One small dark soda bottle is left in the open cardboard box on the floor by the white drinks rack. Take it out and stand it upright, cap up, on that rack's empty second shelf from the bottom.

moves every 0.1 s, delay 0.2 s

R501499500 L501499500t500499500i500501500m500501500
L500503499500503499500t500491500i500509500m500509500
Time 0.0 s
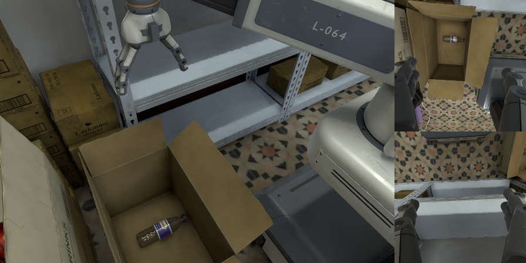C548 R569578441499600501414500450126t500425646i512574647m488574647e588525427 L479593374500600500587500550126t500575645i512426647m488426647e503536364

L498510497500507498500t500488500i500512500m500512500
L496519495501512496500t500489500i500511500m500511500
L494526494501516495500t500492500i500511500m500511500
L493530493501519494500t500494500i500510500m500510500
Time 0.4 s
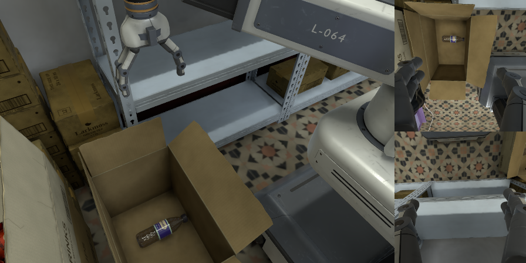C548 R569578442500600500414500450126t500425646i512574647m488574647e588525427 L479596373502600500589498545112t500565646i512436647m488436647e502538364

L494531493501520494500t500494500i500504500m500504500
L494531493501519494500t500494500i500504500m500504500
L495531493501519494500t500501500i500503500m500503500
L494531492501519494500t500491501i500512500m500512500
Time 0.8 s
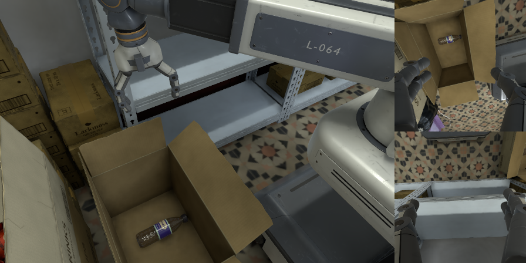C548 R569578442499600500414500450126t500425646i512574647m488574647e588525427 L476608371510599500597490520094t500557646i512446647m488446647e495547362

L494531492502519494500t500498500i500501500m500501500
L494531492502519495500t500491500i500506500m500506500
L495531493501520495500t500502499i500495500m500495500
L495531493501520495500t500502499
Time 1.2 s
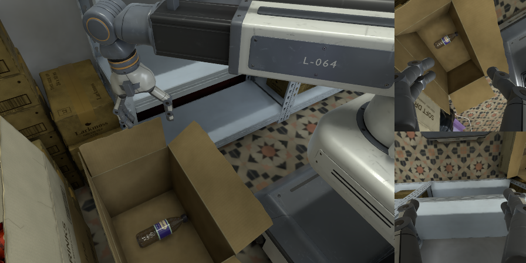C548 R569578442499600500414500450126t500425646i512574647m488574647e588525427 L474621368519598499598481494083t500552647i512452647m488452647e488559361

L495531492501519494500
L495531492502519494500
L495531492502519494500
L495531492502519495500
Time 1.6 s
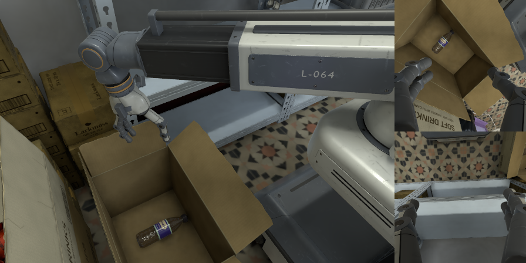C548 R569578442499600500414500450126t500425646i512574647m488574647e588525427 L472634365525597494591474467087t500553646i512448647m488448647e481570361

L495531492501519495500
L495531492502519494500
L495531492502519494500
L495532492502519494500
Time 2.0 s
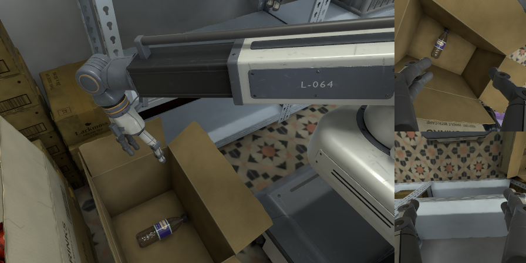C548 R569578442499600500414500450126t500425646i512574647m488574647e588525427 L470648361531595489577469444088t500553645i512448647m488448647e476582361

L495531492501520495500
L495528493501518495500
L497523494502514496500
L498515496501509497500
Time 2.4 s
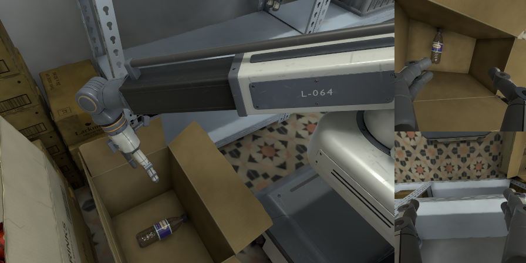C548 R569578442500600500414500450126t500425646i512574647m488574647e588525427 L468661358535592482556465425088t500553645i512448647m488448647e470595361

hold
hold
L501498500500500501500
hold
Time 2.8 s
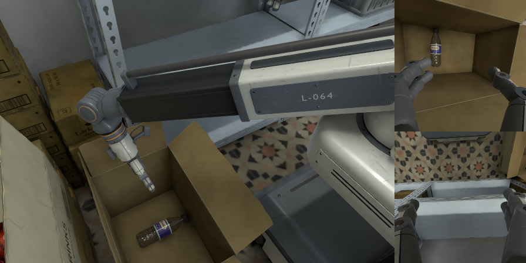C548 R569578442500600500414500450126t500425646i512574647m488574647e588525427 L467666357536591480546464419088t500553645i512448647m488448647e468602362

hold
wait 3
L501497500
hold
hold
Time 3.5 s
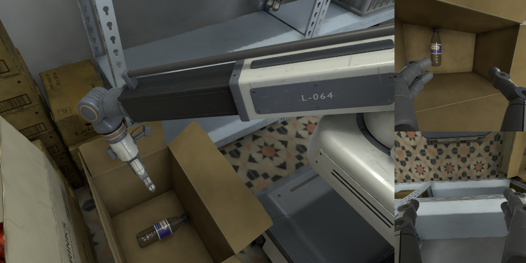C548 R569578442500600500414500450126t500425646i512574647m488574647e588525427 L467666357536591480546464419088t500553645i512448647m488448647e468602362

hold
L500499499
R500501500 L500501499
R500506500e500507500 L500506500e499507500
R501511499e500513500 L500511500e500512500
R501516499e501517499 L501516500e500517500
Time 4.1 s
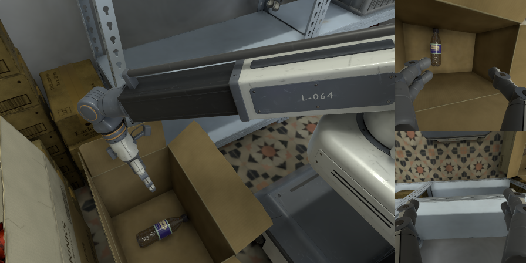C548 R569579442500600500414500450126t500425646i512574647m488574647e588525427 L467666356535591480546464419088t500553645i512448647m488448647e468602362

R501519500e500520500 L501518500e500520500
R501525500e500526500 L501525500e500526500
R501527500e500528500 L500527500e499528500
R500527500e500527500 L500526500e499527500
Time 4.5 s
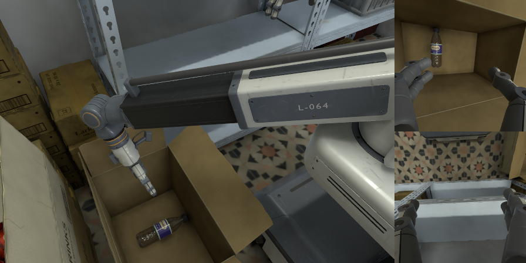C548 R569585441500600500414500450126t500425646i512574647m488574647e588532427 L467673356536591480546464419088t500553645i512448647m488448647e468608362

R500525500e500526500 L500524500e500526500
R501524500e500525500 L500523500e500525500
R501523499e501524500 L501523500e500525500
R501523500e500524500 L501523500e500524500
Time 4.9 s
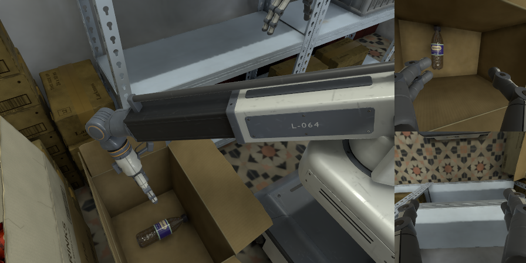C548 R569596442500600500414500450126t500425646i512574647m488574647e588543427 L467684357536591480546464419088t500553645i512448647m488448647e468619362

R501522500e500524500 L501523500e500524500
R501523500e500524500 L500523500e499524500
R501525499e500526500 L500524500e499526500
R500525499e500526500 L500524500e499525500
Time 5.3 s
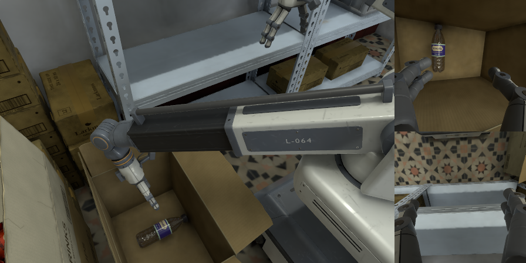C548 R569606442500600500414500450126t500425646i512574647m488574647e588553427 L467694357536591480546464419088t500553645i512448647m488448647e468629362

R500524500e500525500 L500524500e500525500
R500521500e500522500 L500521500e500523499
R501522500e500523500 L500522500e500524499
R501521500e501522500 L501521500e500522499
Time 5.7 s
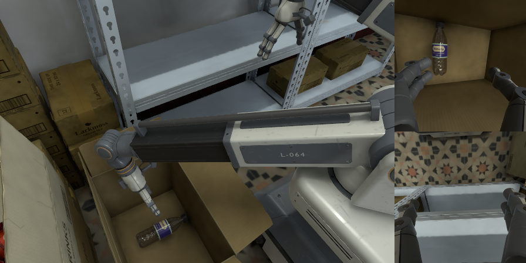C548 R569617441500600500414500450126t500425646i512574647m488574647e588563427 L467704357536591480546464419088t500553645i512448647m488448647e468639362

R501522500e500523500 L501522500e500524499
R501523500e500524500 L500522500e500524500
R501523500e500524500 L500522500e499524500
R500523500e500524500 L500522500e500524500
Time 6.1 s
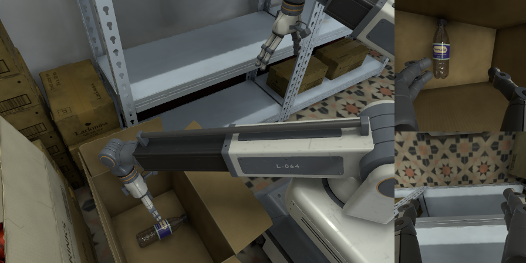C548 R569626442500600500414500450126t500425646i512574647m488574647e588572427 L467713357536591480546464419088t500553645i512448647m488448647e468649362

R500523500e500524500 L500523500e500524499
R500520499e500521500 L500520500e500522499
R501518499e500520500 L500518499e500520499
R501516500e500519500 L500516500e500518499
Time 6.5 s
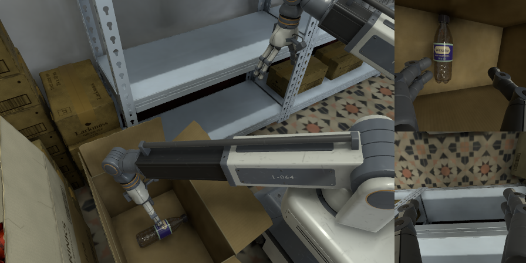C548 R569636442500600500414500450126t500425646i512574647m488574647e588582427 L467723357536591480546464419088t500553645i512448647m488448647e468658362

R501514500e500516500 L500513500e500516500
R500509500 L501508500
hold
L500500500
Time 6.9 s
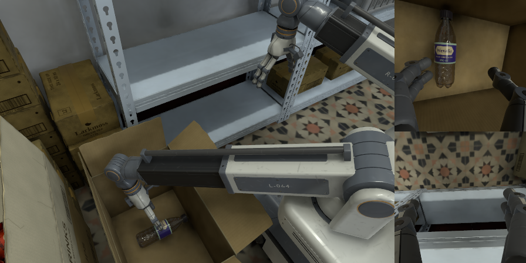C548 R569643441500600500414500450126t500425646i512574647m488574647e588589427 L467730357536591480546464419088t500553645i512448647m488448647e468666362

hold
hold
hold
L498521500501501501500
